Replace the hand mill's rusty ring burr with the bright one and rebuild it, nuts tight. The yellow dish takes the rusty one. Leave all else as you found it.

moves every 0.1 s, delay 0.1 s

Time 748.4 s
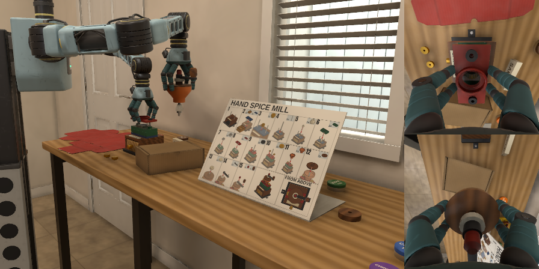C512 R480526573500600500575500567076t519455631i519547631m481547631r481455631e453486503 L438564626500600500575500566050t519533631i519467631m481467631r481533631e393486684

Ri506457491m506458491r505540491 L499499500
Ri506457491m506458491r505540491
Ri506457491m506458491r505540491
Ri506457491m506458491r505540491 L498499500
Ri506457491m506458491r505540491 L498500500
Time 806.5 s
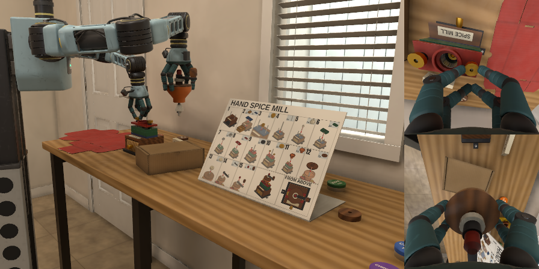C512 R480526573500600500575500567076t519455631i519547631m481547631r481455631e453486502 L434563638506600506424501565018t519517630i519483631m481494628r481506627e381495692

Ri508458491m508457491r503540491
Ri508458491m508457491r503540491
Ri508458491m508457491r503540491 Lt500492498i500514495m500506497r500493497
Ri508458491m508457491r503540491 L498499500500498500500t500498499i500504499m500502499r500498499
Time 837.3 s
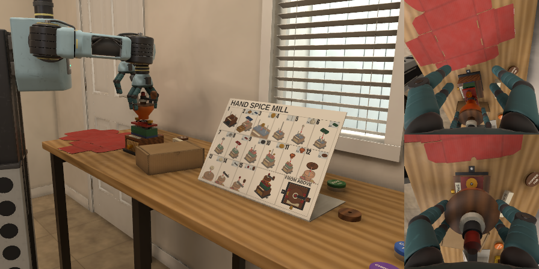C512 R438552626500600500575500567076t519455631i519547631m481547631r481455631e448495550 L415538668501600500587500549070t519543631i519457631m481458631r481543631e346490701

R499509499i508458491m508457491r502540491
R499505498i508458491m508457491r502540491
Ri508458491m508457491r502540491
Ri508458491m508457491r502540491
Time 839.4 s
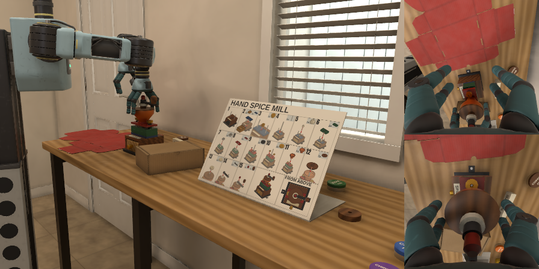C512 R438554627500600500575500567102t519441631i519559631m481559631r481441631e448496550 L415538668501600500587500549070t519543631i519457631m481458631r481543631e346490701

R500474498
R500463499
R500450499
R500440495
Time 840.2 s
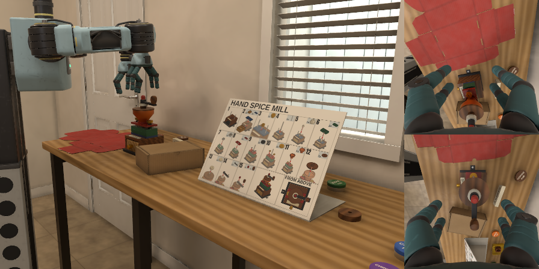C512 R440526620500600501574499567102t519441631i519559631m481559631r481441631e451483544 L415538668501600500587500549070t519543631i519457631m481458631r481543631e346490701

R514480425e515484432
R515486423e511489427 L500499498
R513489427e505493431
R511490436
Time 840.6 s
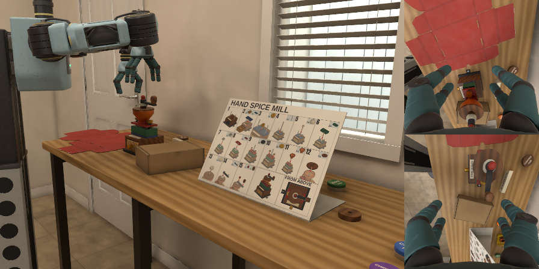C512 R444520597500600501574499567102t519441631i519559631m481559631r481441631e454479522 L415538668501600500587500549070t519543631i519457631m481458631r481543631e346489701

R508493451
R505495466
R503498480
hold
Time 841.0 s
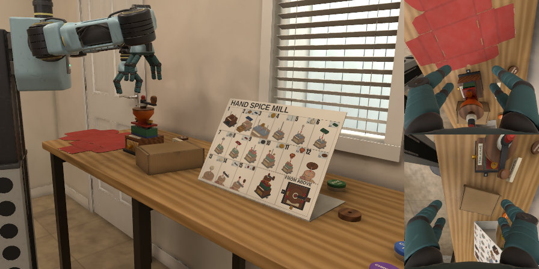C512 R446518584500600501575499567102t519441631i519559631m481559631r481441631e454479509 L415538668501600500587500549070t519543631i519457631m481458631r481543631e346489701

hold
hold
hold
hold
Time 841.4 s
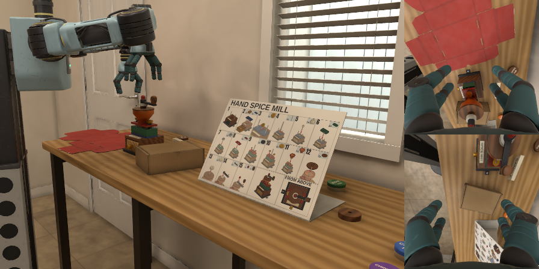C512 R446518583500600500575500567102t519441631i519559631m481559631r481441631e454480509 L415538668501600500587500549070t519543631i519457631m481458631r481543631e346489701

hold
hold
hold
hold
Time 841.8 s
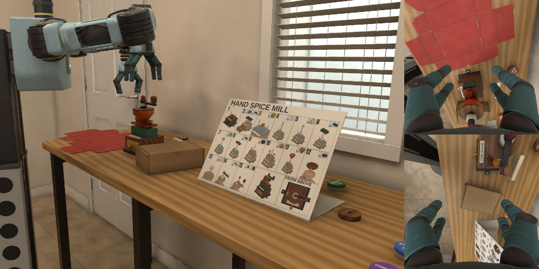C512 R446518583500600500575500567102t519441631i519559631m481559631r481441631e454480509 L415538668501600500587500549070t519543631i519457631m481458631r481543631e346489701

hold
hold
hold
hold
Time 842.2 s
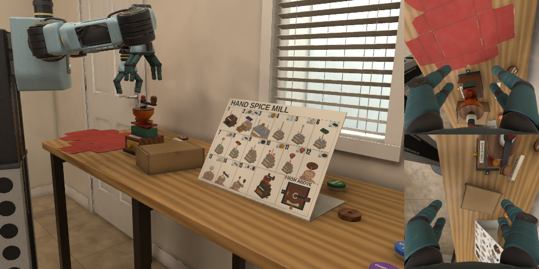C512 R446518583500600500575500567102t519441631i519559631m481559631r481441631e454480509 L415538668501600500587500549070t519543631i519457631m481458631r481543631e346489701

done
